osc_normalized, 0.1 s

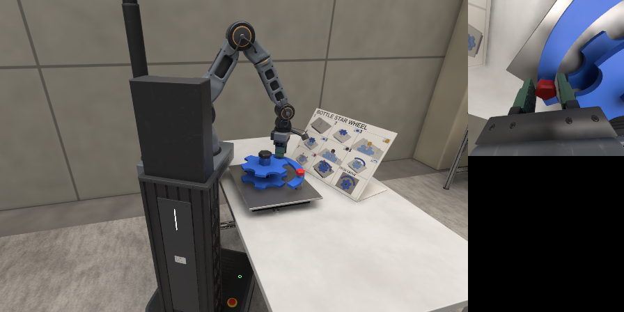R 194 -317 127, 0 0 -100, -99 12 0, 39. Base. Camera -885 -393 607, 87 24 -42, 26 -97 0

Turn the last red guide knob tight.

[0.000, 0.000, 0.000, 0.000, 0.000, 0.000, 0.51, 0.000, 0.000, 0.000]
